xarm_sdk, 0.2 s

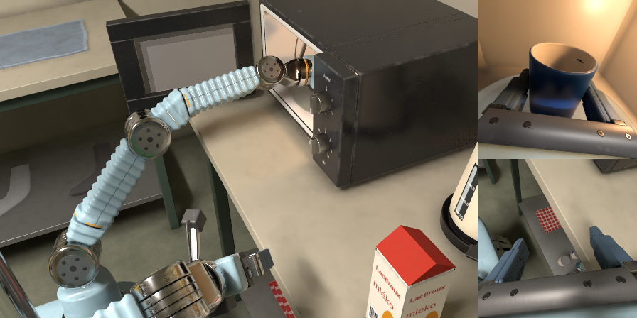R 353 -182 77, 51 56 -65, 86 -33 38, 94. L 830 250 102, 98 -17 -14, -17 -98 0, 77. Camera 238 -645 670, 23 75 -62, 93 -35 -9
right.set_servo_cartesian([352.8, -181.9, 76.7, 149.7, -40.9, 89.9])
right.set_gripper_position(850)
left.set_servo_cartesian([829.9, 249.7, 102.3, -179.7, -82.0, -10.4])
left.set_gripper_position(692)

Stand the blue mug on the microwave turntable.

right.set_servo_cartesian([352.8, -181.7, 76.8, 149.6, -40.9, 90.0])
left.set_servo_cartesian([829.1, 251.1, 102.6, -179.7, -82.1, -10.4])
left.set_gripper_position(543)
